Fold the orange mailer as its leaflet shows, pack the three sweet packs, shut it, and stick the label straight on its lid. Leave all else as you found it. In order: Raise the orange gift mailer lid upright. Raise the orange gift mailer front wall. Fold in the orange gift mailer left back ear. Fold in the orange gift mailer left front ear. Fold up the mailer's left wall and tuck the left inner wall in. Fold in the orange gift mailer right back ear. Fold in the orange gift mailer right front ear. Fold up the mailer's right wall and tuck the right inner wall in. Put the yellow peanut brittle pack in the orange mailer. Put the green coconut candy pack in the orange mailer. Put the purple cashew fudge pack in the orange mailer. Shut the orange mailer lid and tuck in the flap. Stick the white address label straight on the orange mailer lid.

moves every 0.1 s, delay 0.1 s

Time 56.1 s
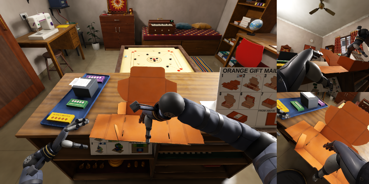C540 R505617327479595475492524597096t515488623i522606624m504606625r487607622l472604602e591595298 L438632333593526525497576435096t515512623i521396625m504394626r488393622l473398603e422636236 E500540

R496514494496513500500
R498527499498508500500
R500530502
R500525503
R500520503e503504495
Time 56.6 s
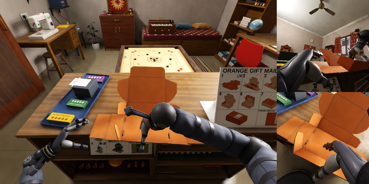C540 R504629326476594475505527596096t515488623i522606624m504606625r487607622l472604602e589601295 L438632333593526525496576435096t515512623i521396625m504394626r488393622l473398603e422636236 E500540

R500515503500500500500
R501511501
R501511500 L500501501
Rm500504500
Rm500506500r499503500
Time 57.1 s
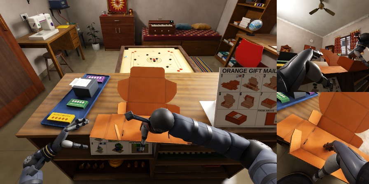C540 R504631328477595478506524597096t515487623i522606624m505603625r488604622l472604602e590602295 L438632333593526525497576436096t515512623i521396625m504394626r488393622l473398603e423636237 E500540

Rr499504499
Rm499507500
Rm499508500r498505499
Rm499509500 L500501503
Rr498506499
Rm499510499
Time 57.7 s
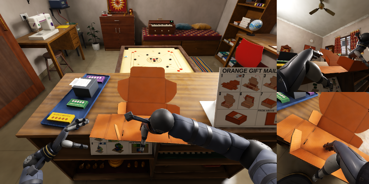C540 R504631328477595478506523597096t515487623i522606624m504603625r488606622l472604602e590602296 L438632333593526525497577436096t515512623i521396625m504394626r488393622l473398603e423636237 E500540

hold
Rm499511499
Rr498505499 L501501505
Rm499512499 L505502515499496501500e500500503
R501510501 L509502524499493502500e498500502
Rm499512498r498505498 L509501524499493503500e500500504
Rm499513498 L507499519499494502500e504501505
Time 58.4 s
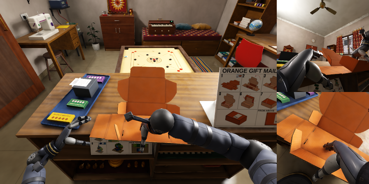C540 R504631327477595479506523597096t515488623i522606624m504604625r487608622l472604602e590602296 L441632341590528532499576435096t515512623i521396625m504394626r488393622l473398603e422636239 E500540

L505495513498497500500e502500504
L504491510497500499500e499499505
Rm499514498r500499500 L503487510495503499500e497499509
Rm499515498 L503486512492505498500
Rr501498501 L505487517488508497500
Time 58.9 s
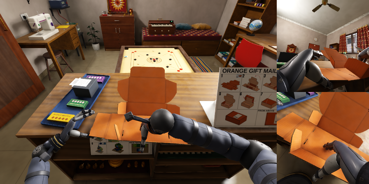C540 R504631328476595478506523597096t515488623i522606624m504604625r486610620l472604602e590602296 L443627346591529530500572430096t515513623i521396625m504394626r488393622l473398603e421635243 E500540

Rm499516498r501497501 L507490521485510496500t500498501
Rr501497501 L508494524484510497500
Rm499515498 L510498524484509498500
L511499523484509498500t501497501
L511500523483509498500
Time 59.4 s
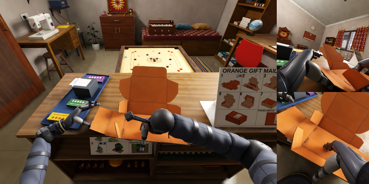C540 R504631328476595479506523597096t515488623i522606624m504608625r487607621l472604602e590602296 L448622357596528502488547413096t515512623i521396625m504394626r488393622l473398603e412629259 E500540

L513501524483508499500
Rm499512498 L516504524483507500500
L519507525482506502500
L521509526482505504500
L523510526483505504500t502498501
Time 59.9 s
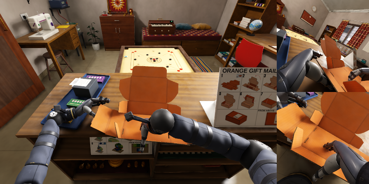C540 R504631328476595479506523597096t515488623i522606624m504608625r487607621l472604602e590602296 L457624368594526479474516405096t514513623i521396625m504394626r488393622l472397603e412621278 E500540

Rm499511498 L526509523484506503500
L528504517489507502500
L528500510494507502500t503497501
L529498505496507501500
R501510500495498500500 L528497501496506500500t503497501
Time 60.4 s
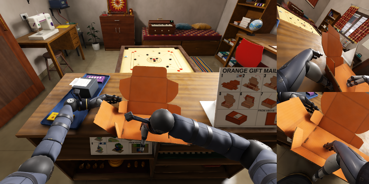C540 R504631328476595479506523597096t515488623i522606624m504608625r487607621l472604602e590602295 L472626375589525462461498408096t515512623i521396625m504394626r488393622l472397603e420613292 E500540

R504510500494492500500m499510499 L525497495496505499500
R506510500494487500500m499509499 L520497489496504498500
R507510500494485500500 L513499482496503498500
R507510500494485500500m499509499 L506500478496501498500i501498499
R507510500495485500500 L502501476496500497500t501500500
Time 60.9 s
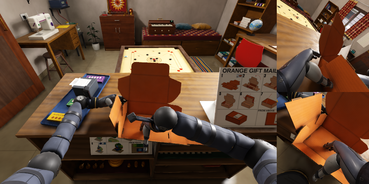C540 R506630327482595474488524596096t515488623i522606624m504608625r487607621l472604602e594599295 L480624368587520454455493411096t516510623i521395624m504394626r488393622l472397603e421616289 E500540

R507510500495485500500m500509500 L501502476496500497500
R507509501494485500500 L502501477496500498500t501501500
R507509501494484499500 L503501481497500499500
R507510501494484499500 L502501489498501500500i499498499
R507510501494485499500 Lt501500500m500501500
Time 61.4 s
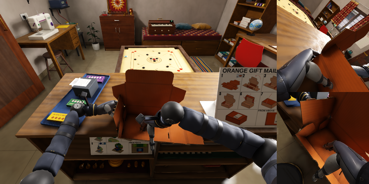C540 R510630328491595469463525589096t517487623i522606624m504604626r487607621l472604602e598596294 L481623357588514454455489411096t515512623i522393624m504392625r488393622l472397603e418622280 E500540

R507510501495485499500t498501500m500513498 Li499500500r500501500
R507510502495484499500 Lt501501500m500503500
R507510502495484499500m500514498 Li500501500r500502500
R506510502495485498500t497501501
R506510502495486498500m499515497 Li500502501m501504501
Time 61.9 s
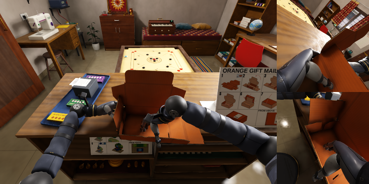C540 R513630329500594467440527576096t516487623i522606624m505604626r487607621l472604602e600593294 L481623357588514454455489411096t516513623i521393623m504392625r488392621l472397603e418622279 E500540

R505510502495489498500 Lr500502500
R504510500495493499500t497503501m499514498 Lt500499500i500502501
Rm499513498
Rm499510499 Lt500499500m500504501
Lt500498500i500503501m500505501r500502501
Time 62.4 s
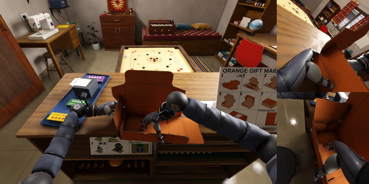C540 R514630330504594467431527567096t515489623i522606624m504614624r487607621l472604602e600593295 L481623357587514454455488411096t516513622i521393624m504392625r488393621l472397603e418622279 E500540

Rt498500500m499504500 Lt500497501
Rm499500501 Lt500497501
Rt499500500m499497502 Lt500496501i500503501m501505501r500503501
Rt499500500m500494503 Lt500495501m501506501
R502510498m500493503
Rt499500500m500491503 Lt500495501
Rm499489504 Lt501496501
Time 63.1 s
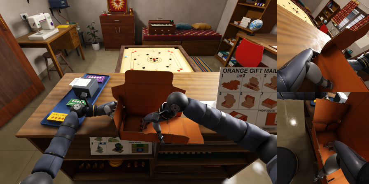C540 R514630331503594467431526567096t514488623i522606624m505615623r487607621l472604602e600593294 L481623357587514453455488412096t515510623i521394624m504393625r487393621l472397603e418622279 E500540

Rm499488504 Lt501498500r500502501
Rm499487504 Lm500505501
Rt500501500m498486504
Rm498485504 L503498500497501500500t501498501
R503510496495500496500m498484504 L505491502490501499500m500504501
